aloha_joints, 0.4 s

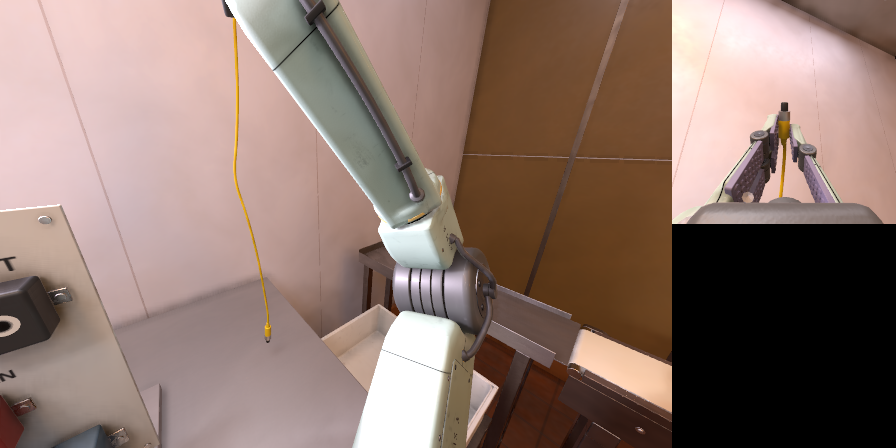R joints 56 116 -21 99 31 -67 44, 618 -56 1629, 80 -8 59, -10 -99 0, 13. Torso joints 581. Base. Head -22 19. Camera 242 -36 1353, 87 -36 -33, -38 -92 0
[0.970, 2.031, -0.362, 1.720, 0.533, -1.173, 0.765, 0.11, 0.581, 0.000, 0.000, 0.000, -0.391, 0.338]

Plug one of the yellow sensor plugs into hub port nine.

[1.101, 2.068, -0.176, 1.667, 0.785, -1.298, 0.597, 0.00, 0.583, 0.000, 0.000, 0.000, -0.391, 0.338]
